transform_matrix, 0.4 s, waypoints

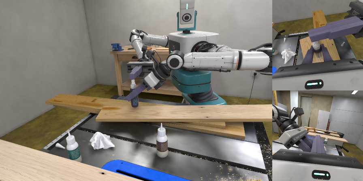R 435 334 205, 38 93 0, 93 -38 1, 0. L 450 328 110, 66 -39 -64, -50 -86 0, 33. Camera 491 1056 424, -8 -93 -37, -99 12 -8
right matrix: -0.010 0.927 0.375 0.435 0.000 -0.375 0.927 0.334 1.000 0.009 0.004 0.205; gripper: 0.000
left matrix: 0.552 -0.504 0.665 0.450 -0.322 -0.864 -0.387 0.328 0.769 -0.001 -0.639 0.110; gripper: 0.033

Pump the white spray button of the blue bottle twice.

right matrix: -0.012 0.927 0.375 0.436 0.000 -0.375 0.927 0.334 1.000 0.011 0.005 0.185
left matrix: 0.559 -0.496 0.664 0.449 -0.322 -0.868 -0.378 0.328 0.764 -0.003 -0.645 0.108; gripper: 0.023
